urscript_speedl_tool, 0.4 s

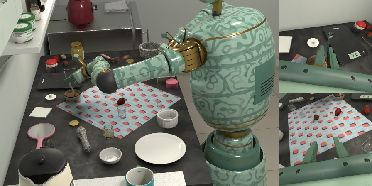R 49 911 1858, -69 56 -46, -56 0 83, 44. L -367 921 1766, -78 50 39, 45 0 89, 11. Base. Camera 1016, -2 49 87, 100 3 0

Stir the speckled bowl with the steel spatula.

speedl(in_tool([0.000, 0.000, 0.000, 0.00, 0.00, 0.00]), a=5) # right
rq_move(152) # right
speedl(in_tool([0.023, -0.038, 0.043, 0.00, 0.00, 0.00]), a=5) # left
rq_move(240) # left
set_base([0.000, 0.000, 0.000])
